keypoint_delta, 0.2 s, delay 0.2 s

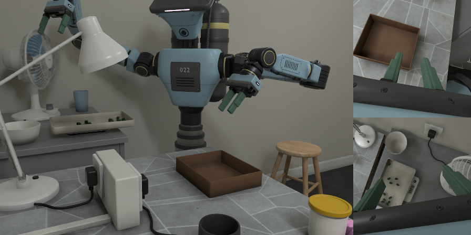R -489 -79 1207, -25 88 -41, -86 0 51, 110. L 160 175 934, -58 74 -33, -49 1 87, 36. Camera 1084, 0 22 98, 100 0 0

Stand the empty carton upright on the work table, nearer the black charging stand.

R500500500 L503496501499500499500500499
